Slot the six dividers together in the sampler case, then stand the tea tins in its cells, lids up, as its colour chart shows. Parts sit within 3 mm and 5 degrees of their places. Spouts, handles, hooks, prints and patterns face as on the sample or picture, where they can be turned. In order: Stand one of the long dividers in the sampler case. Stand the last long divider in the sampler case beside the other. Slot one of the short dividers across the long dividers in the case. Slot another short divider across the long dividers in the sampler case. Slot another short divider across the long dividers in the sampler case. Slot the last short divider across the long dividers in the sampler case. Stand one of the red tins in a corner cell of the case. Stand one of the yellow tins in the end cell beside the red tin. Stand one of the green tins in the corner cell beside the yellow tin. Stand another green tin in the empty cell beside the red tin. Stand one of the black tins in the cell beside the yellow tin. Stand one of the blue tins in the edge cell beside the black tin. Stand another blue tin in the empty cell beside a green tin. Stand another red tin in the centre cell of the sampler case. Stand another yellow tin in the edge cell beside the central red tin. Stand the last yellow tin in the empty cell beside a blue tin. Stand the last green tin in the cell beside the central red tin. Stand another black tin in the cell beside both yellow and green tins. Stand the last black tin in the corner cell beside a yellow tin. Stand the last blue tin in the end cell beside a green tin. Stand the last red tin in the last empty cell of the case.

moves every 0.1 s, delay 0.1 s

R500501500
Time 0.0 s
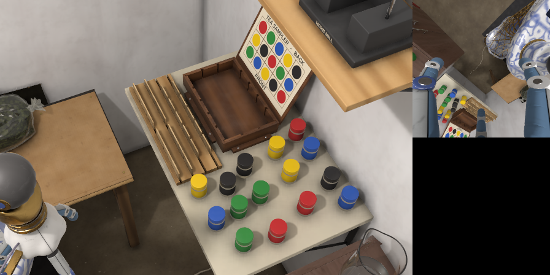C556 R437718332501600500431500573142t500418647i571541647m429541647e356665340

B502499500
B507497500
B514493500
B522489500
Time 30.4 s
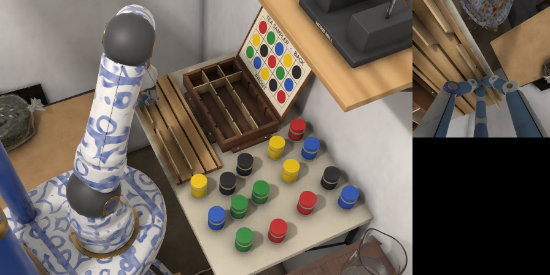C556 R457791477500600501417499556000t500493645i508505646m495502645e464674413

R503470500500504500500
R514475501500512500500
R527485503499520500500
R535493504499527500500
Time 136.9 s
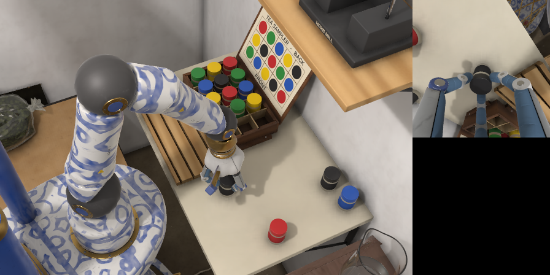C556 R515788413511599505434503575036t500474646i522512646m478513646e459665379

R498484499
R498471504
R497463511
R496468528
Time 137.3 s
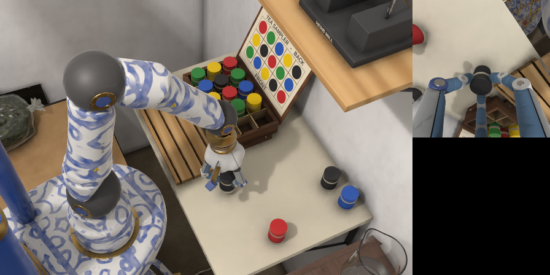C556 R515782414511599505434503575034t500475646i522512646m478513646e452664381

R495479543
R496491553
R495497556e555509494
R495499557
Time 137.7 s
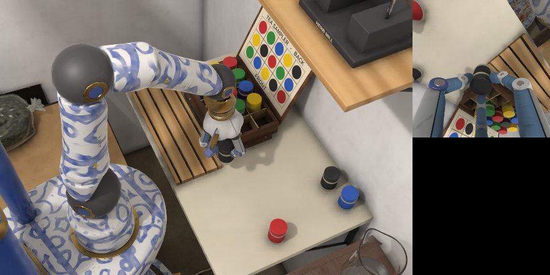C556 R513772431511599505434504575034t500475646i522512646m478513646e451664383

R495499556
R495500553
R495502547
R496505532
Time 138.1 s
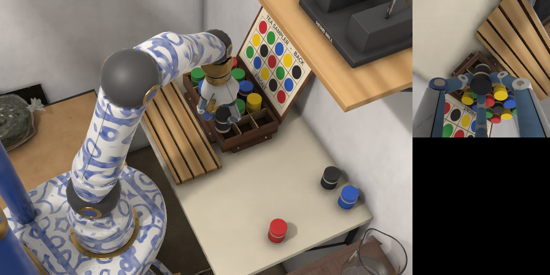C556 R511772454511599505434504575034t500475646i522512646m478513646e469669386

R497508517
R498505505
hold
hold
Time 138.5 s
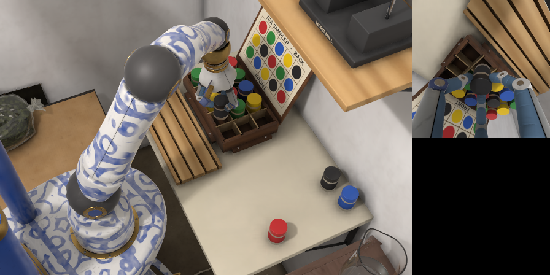C556 R510774464511599505435503576034t500475646i522512646m478513646e476672392

R499500499
hold
R499502499
R499507499m525484485
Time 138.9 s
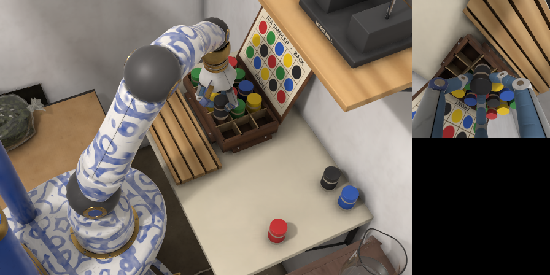C556 R510774464511599506435503576034t500475646i522512646m478513646e476672391

R500515499
R500523499500501501500
R499523499
R499518500500500500500
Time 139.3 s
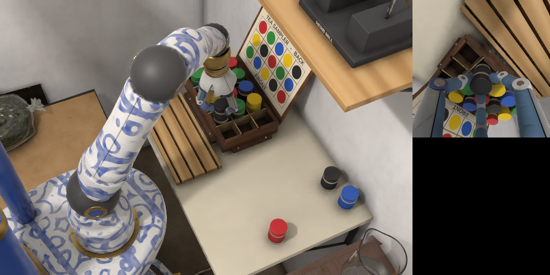C556 R510780464510599505435503576034t500475646i522512646m478512646e479674393

R499511499t500510496i486493494m513492494
R499506499t500501500i499500500m501500500
R499503499t500499500i501500500m499500500
Rt500499500i501500500m499500500
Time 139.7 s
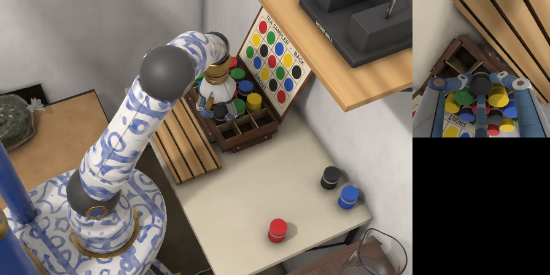C556 R510786465510599505435503576036t500474646i522513646m477513646e482676395

Rt500498500i501501500m499501500
Rt500498500i502501500m499501500
Rt500496500i504502500m497502500
Rt500498500i503501500
Rt500498500i503502500
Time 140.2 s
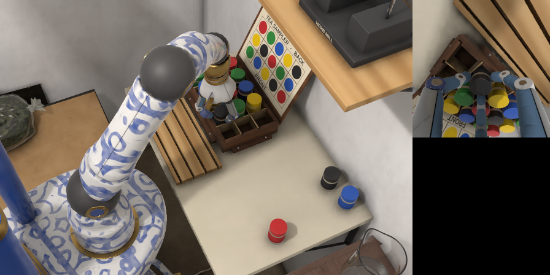C556 R510786465510599505435503576044t500470646i526515646m474515647e482676396

R500496498m498501500
R500489498t500499500
R504481496t500499500
R511476491500499500500
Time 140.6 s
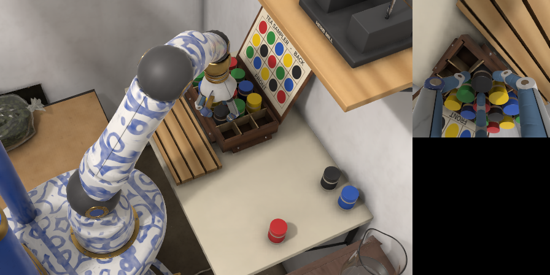C556 R511783464510599505435503576048t500468646i528516646m472516647e481675395

R523479483500497501500
R534489474499495501500
R542496470499493501500e528513485
R544500469499491502500e532517485
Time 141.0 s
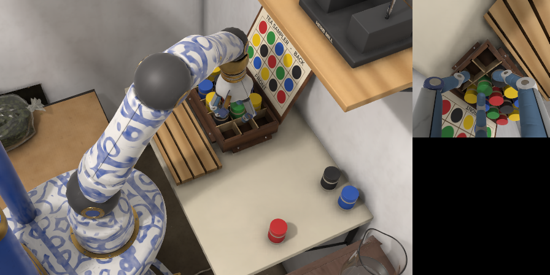C556 R522776457509599505431503572049t500468646i528516646m472516647e480674389

R544500468499491502500e531519486
R543501468498491501500e530520488
R543501468498491501500
R544501468499491501500
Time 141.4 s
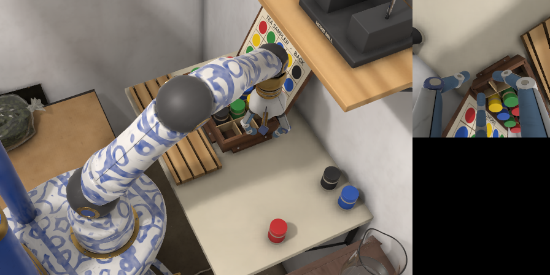C556 R541776444506600504422502562049t500468646i528516646m472516647e490679381

R544501469499491501500
R544500469499491501500
R544501469498491501500
R544501468498492501500
